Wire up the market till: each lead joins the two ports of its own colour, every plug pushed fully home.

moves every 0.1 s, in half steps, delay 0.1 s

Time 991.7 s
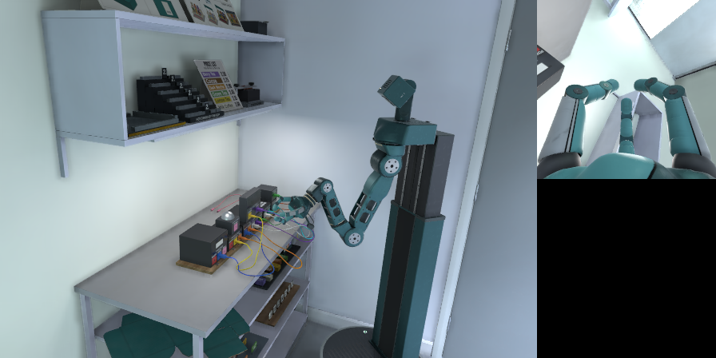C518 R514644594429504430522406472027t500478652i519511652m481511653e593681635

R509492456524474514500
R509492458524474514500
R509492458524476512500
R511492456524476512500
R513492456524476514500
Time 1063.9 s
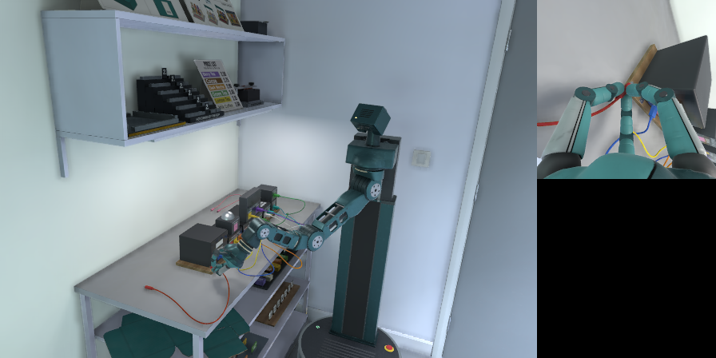C518 R456695582432564536513462592007t500487652i507504650m488507652e548677611

R477522536i499500499m504497498
R480532520t500503499i501500500
R488528508
R496518502t500502499m503498499
R500510500t500501500i499500500m501499500
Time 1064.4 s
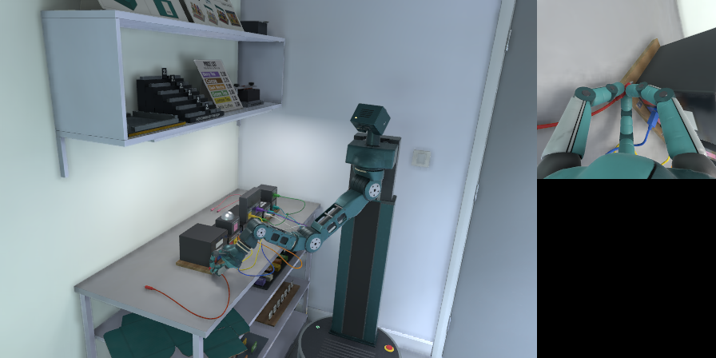C518 R452702590432565534509462592006t500487652i507504650m488507652e548680616

R502512500t500499500m499500500
R500514498500504500500i501500500m499501500
R500518498502508500500t500498500i501501500m498501500
R502518498504508502500
R504512498504508504500t500501499i501501501m502499499
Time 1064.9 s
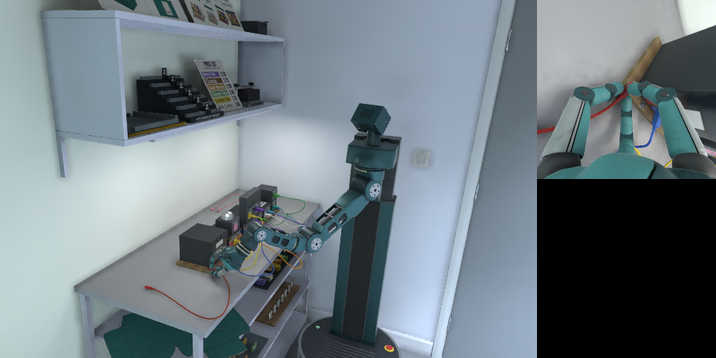C518 R452703590432563536513462591011t500486652i510506651m486508652e548681616

R502510498504504506500t500505498i496498499m506497497
R502510500504502506500t500506498i494496498m507496497
R504510500508502510500i493496497
R504510498510500516500i492495496m506496497
R504510498512500518500t500505497i491495495m507496496
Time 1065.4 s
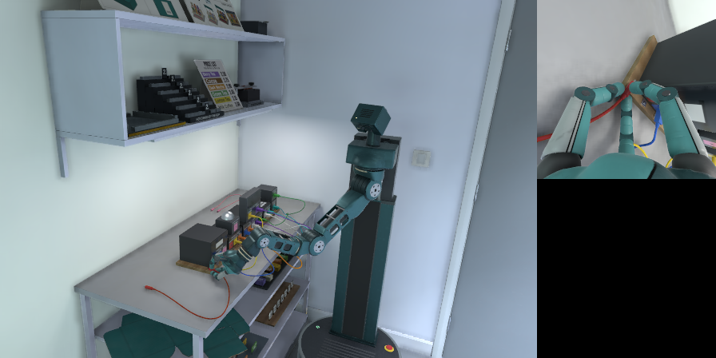C518 R453704589428556542519459589010t500488651i512507652m488507651e551683614

R504508498512500518500t500506497i490494495m508495496
R504508498512500516500t500507497i490494495m509495495
R504506498510500514500t500506497
R502504500506500510500
R502502500
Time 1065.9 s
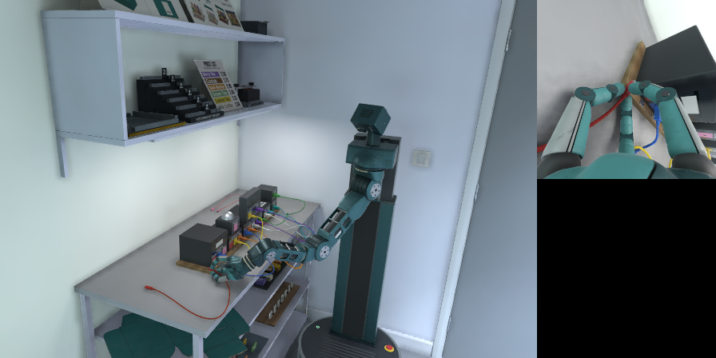C518 R453704589420538546527453584008t500488651i511506652m488507651e557689614

R504496498
R506490496t500505498i493496496m507496496
R514482492t500504498i495497497m506497497
R524476486
R534476481i496498498
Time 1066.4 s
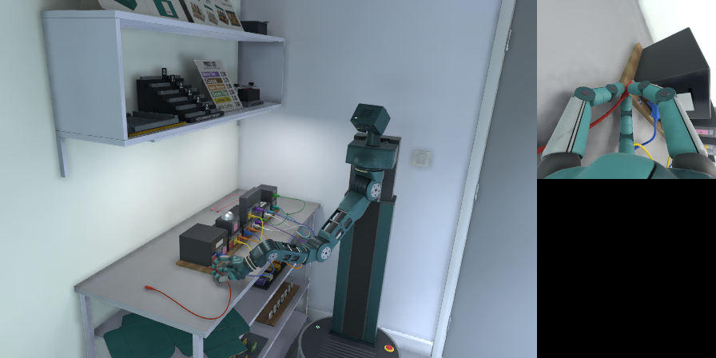C518 R455702588420537546527453584008t500488651i510506651m488507651e558689613

R538478479
R524488486
hold
R500500500
hold
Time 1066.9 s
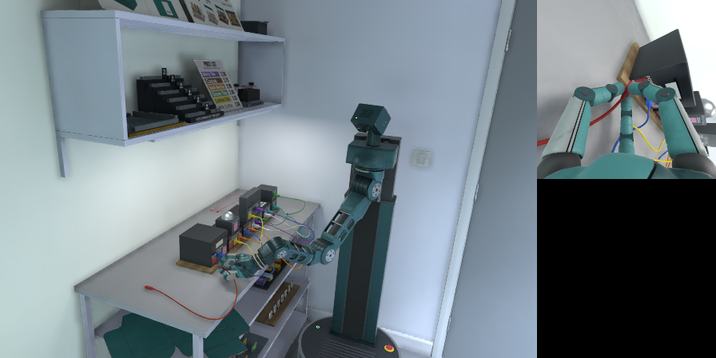C518 R462698584420537546527453584008t500487651i510506651m488507651e561691611

R502494502t500506497i493496496m507495496
R512476516498498500500t500511494i487492492m514491491
R523458532498494498500t500515492i483490489m518488488
R527452544498492498500m518488488
R527454548498494498500t500516491i482489487m520487486
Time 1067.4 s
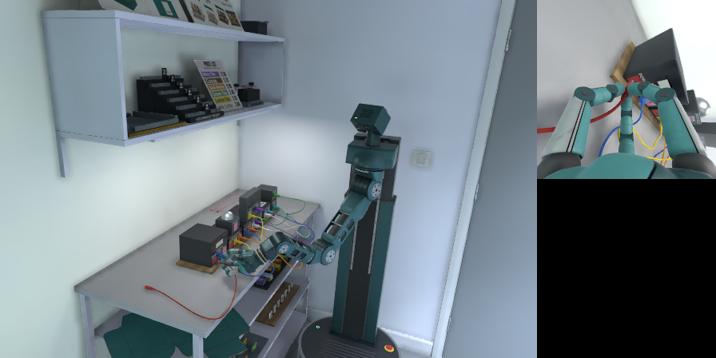C518 R464693588419538544525454585007t500488651i509505651m489506651e562693614

R527464554500494498500t500518490i479488485m522485484
R525472560500494500500t500520488i477487482m525484481
R523484564498494500500m525484481
R521492566498494498500m524484481
R519498568498494498500t500518490i480489486m522485484
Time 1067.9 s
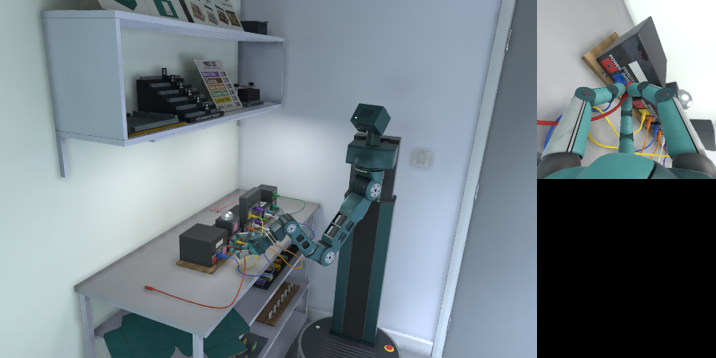C518 R471684603416539538518455588006t500489651i509505651m489506651e564699622

R517506570498494500500t500514492i485491490m517488488
R513514568500494500500m517488488
R509522568500494498500m517488488
R507532564498494498500m517487488
R503540556498494498500m517487488
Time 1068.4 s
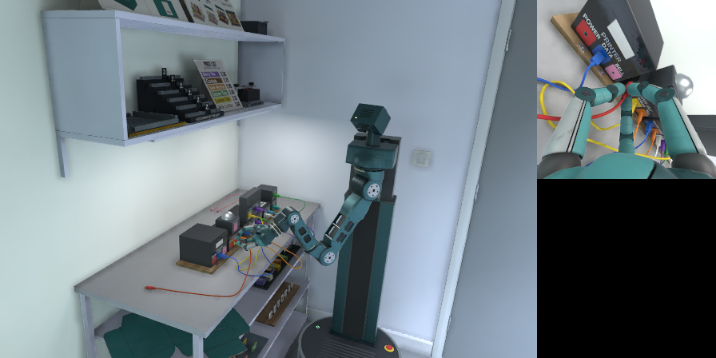C518 R476687622414541532512456589006t500489651i509505651m489506651e568705635

R497552540498494498500t499514492m517487488
R496558522498494500500t499514492m517487488
R498540510t499514492m516487488
Rt500514493i483490489
hold
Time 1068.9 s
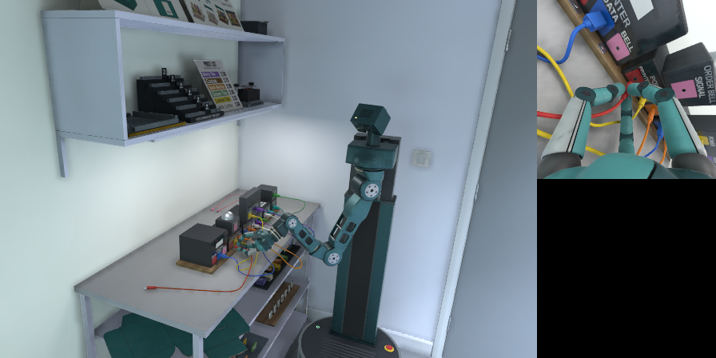C518 R475700631413542526507458590006t500489651i509505651m489506651e576710643

hold
R494500502504500508500
R490502504508500518500
R492502504508502514500
R494502504
